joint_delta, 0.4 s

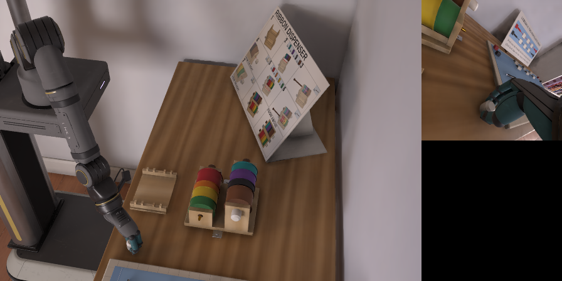R joints 53 49 3 103 -27 -9 17, 405 -359 0, 0 0 -100, 77 -64 0, 16, tips 12 25 104, 18 53 105, 3 53 105. Torso joints 575. Base. Camera 721 -986 1024, -13 70 -70, 98 18 0

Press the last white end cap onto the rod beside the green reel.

R659443666527443616499484t503525490i500482493m500489496 B500500500
